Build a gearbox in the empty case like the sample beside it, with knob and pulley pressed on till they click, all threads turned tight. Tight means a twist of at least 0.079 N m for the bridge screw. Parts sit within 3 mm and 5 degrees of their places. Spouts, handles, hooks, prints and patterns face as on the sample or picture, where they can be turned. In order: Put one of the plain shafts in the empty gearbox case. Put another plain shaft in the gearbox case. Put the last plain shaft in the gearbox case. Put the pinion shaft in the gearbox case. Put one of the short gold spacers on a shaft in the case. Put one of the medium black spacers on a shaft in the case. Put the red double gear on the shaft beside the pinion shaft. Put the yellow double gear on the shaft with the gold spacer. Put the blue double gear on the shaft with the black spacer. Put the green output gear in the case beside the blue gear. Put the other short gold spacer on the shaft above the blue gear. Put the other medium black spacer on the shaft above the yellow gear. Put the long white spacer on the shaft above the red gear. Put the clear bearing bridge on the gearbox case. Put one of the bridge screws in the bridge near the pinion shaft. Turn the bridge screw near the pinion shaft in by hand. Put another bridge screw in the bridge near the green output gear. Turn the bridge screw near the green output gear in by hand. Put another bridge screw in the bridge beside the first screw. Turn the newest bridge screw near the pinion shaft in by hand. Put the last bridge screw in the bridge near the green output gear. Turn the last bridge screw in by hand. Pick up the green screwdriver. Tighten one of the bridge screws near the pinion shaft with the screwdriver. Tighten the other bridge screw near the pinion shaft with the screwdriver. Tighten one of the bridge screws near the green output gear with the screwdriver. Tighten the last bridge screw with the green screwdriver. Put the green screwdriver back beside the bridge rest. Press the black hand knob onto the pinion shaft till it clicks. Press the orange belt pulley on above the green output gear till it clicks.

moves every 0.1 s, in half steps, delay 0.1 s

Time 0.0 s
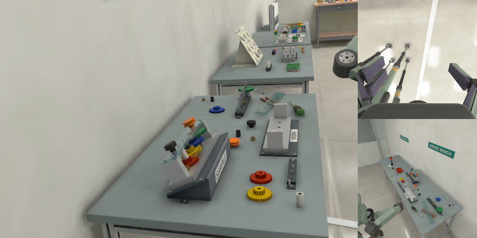C519 R739611661500600500536500593120e664593634

hold
R500496500
R500482500e500482500
R500466500e500464500
R502454500e500454500
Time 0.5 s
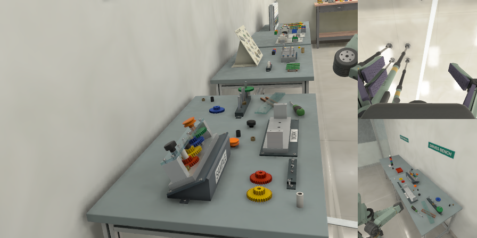C519 R739608661500600500536500593120e664592634

R500448500e502452500
R500450500e502454500
R500458500e500460500
R500462500e500462500
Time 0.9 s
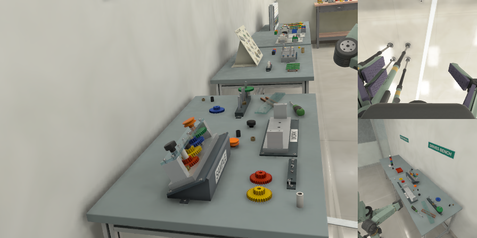C519 R739598661500600500536500593120e664581634

R500464500e500464500
R500474500e498470500
Re496484501
hold
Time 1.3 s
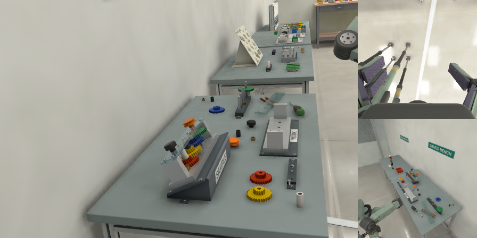C519 R739591661500600500536500593120e664574634

hold
hold
hold
B501500501
B508498506
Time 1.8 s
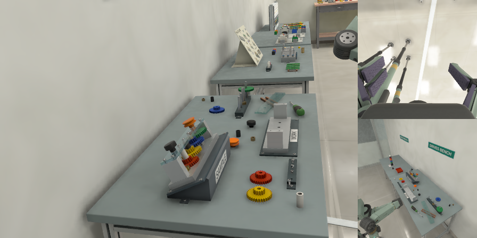C519 R739591661500600500536500593120e664573634

B519494514
B532491522
B542488530
B550487536
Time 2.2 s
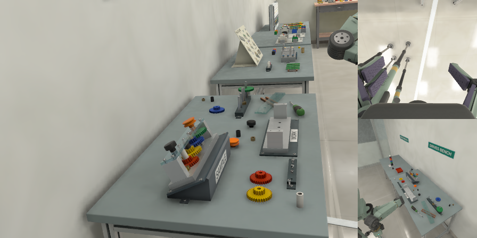C519 R729591664500600500532500595120e655573634

B556485540
B561484543
B563484545
B563484545
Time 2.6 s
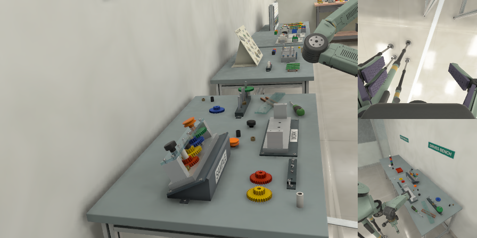C519 R697591671500600500521500598120e627573632

B558485542
B552487537
B544489531
B534491525
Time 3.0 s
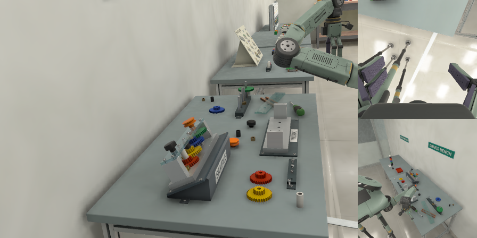C519 R662591673501600500508500600120e598573626

B522493517
B511496508
hold
hold
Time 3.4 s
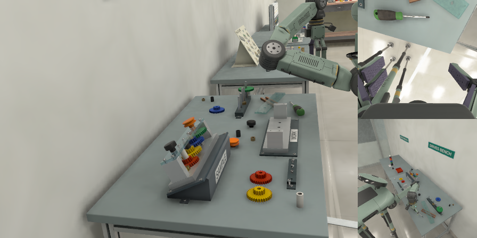C519 R647591673501600500503500600120e585573623

hold
hold
hold
hold
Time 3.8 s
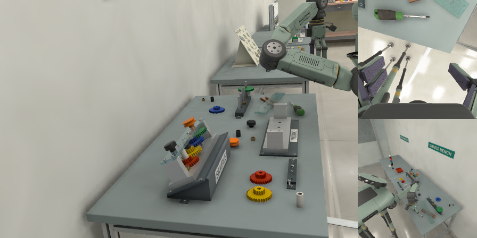C519 R647591673500600500503500600120e586573623

R482500497500492500460e497488471
R460500494500482500460e494474438
R435500490500472500460e494464408
R417500487500464500460e495472402
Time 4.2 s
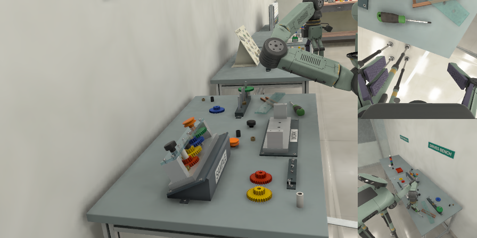C519 R641591672500600500494500600114e585570616

R405500485500458500460e502474399
R399498486500456500460e504482412
R397498486500456500460
R395500483500456502460
